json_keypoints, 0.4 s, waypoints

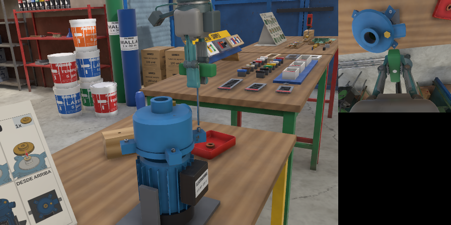R 766 113 314, -2 -2 -100, -6 -100 2, 20. Base. Camera 490 680 451, 50 -81 -31, -86 -51 -5
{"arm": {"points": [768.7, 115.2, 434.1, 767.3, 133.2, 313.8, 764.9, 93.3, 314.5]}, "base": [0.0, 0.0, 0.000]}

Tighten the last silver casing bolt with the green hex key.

{"arm": {"points": [768.0, 115.4, 424.4, 766.1, 128.7, 304.1, 765.3, 97.0, 304.8]}, "base": [0.0, 0.1, 0.000]}
